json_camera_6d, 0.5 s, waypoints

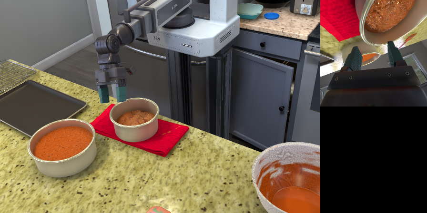R -161 -26 1268, 9 99 7, 85 -4 -53, 62. Camera 817, -8 -81 -58
{"arm": {"position": [-0.161, -0.026, 1.268], "rotation": [0.527, -0.104, 0.843, 0.845, -0.042, -0.533], "gripper": 0.062}}

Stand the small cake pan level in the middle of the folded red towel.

{"arm": {"position": [-0.166, -0.072, 1.235], "rotation": [0.526, -0.120, 0.842, 0.846, -0.033, -0.532], "gripper": 0.062}}
